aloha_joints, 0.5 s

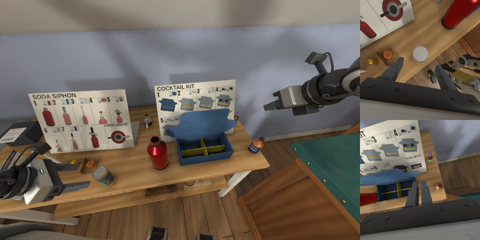R joints 56 67 -44 125 -112 80 35, 463 -256 309, 55 16 -82, 27 -96 0, 8. L joints 8 122 -72 138 -71 -5 -40, 227 363 145, 42 -27 -86, -55 -83 -1, 76. Torso joints 453. Base. Camera 120 9 567, 69 8 -72, 11 -99 0
[0.136, 2.131, -1.249, 2.404, -1.247, -0.092, -0.699, 0.69, 0.978, 1.171, -0.760, 2.177, -1.962, 1.398, 0.610, 0.07, 0.453, 0.000, 0.000, 0.000]

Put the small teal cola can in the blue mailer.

[0.719, 2.014, -1.511, 2.259, -1.106, 0.432, -1.140, 0.69, 0.978, 1.170, -0.760, 2.178, -1.964, 1.399, 0.611, 0.08, 0.453, 0.000, 0.000, 0.000]
